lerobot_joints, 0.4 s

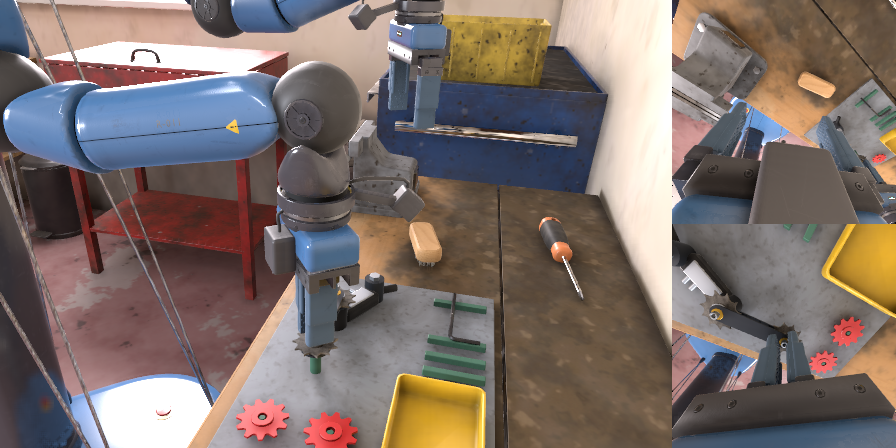R joints 12 5 95 0 -100 143, 460 -298 866, 0 0 -100, 41 -91 0, 13. L joints -19 31 83 0 -113 35, 575 47 1002, 0 0 -100, 29 -96 0, 94. Torso joints 764. Base. Camera 491 -740 1202, -3 89 -45, 100 4 2
{"right_j1.pos": 12.3, "right_j2.pos": 5.2, "right_j3.pos": 95.0, "right_j4.pos": 0.0, "right_j5.pos": -100.3, "right_j6.pos": 143.3, "right_grip.pos": 14, "left_j1.pos": -18.9, "left_j2.pos": 30.6, "left_j3.pos": 82.7, "left_j4.pos": 0.0, "left_j5.pos": -113.3, "left_j6.pos": 35.4, "left_grip.pos": 100, "t1.pos": 763.7, "forward.pos": 0.0, "left.pos": 0.0, "turn_left.pos": 0.0}

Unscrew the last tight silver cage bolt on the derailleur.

{"right_j1.pos": 12.5, "right_j2.pos": 5.3, "right_j3.pos": 94.8, "right_j4.pos": 0.1, "right_j5.pos": -100.2, "right_j6.pos": 166.9, "right_grip.pos": 0, "left_j1.pos": -18.9, "left_j2.pos": 30.6, "left_j3.pos": 82.6, "left_j4.pos": -0.1, "left_j5.pos": -113.3, "left_j6.pos": 35.4, "left_grip.pos": 100, "t1.pos": 763.7, "forward.pos": 0.0, "left.pos": 0.0, "turn_left.pos": 0.0}
